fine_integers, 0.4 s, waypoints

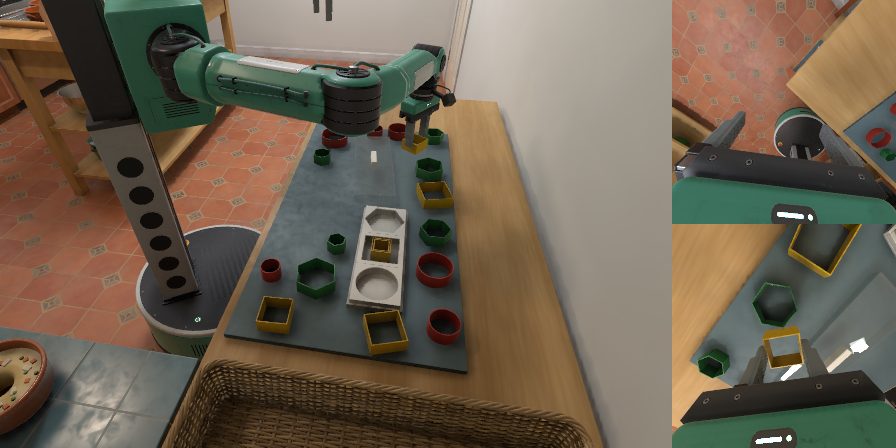R 622 -348 905, 0 -1 -100, -93 -36 0, 49. L 602 293 1080, 0 0 -100, 0 -100 0, 110. Base. Camera 42 -1161 1448, 29 69 -66, 92 -39 0
62215,-34808,90500,25854,-17799,124,4894,60206,29308,108033,31403,-1,-36,11000,0,0,0

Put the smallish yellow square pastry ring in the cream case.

52134,-46427,90414,27939,-14318,48,4201,60188,29298,108021,31405,2,-37,11000,0,1,0
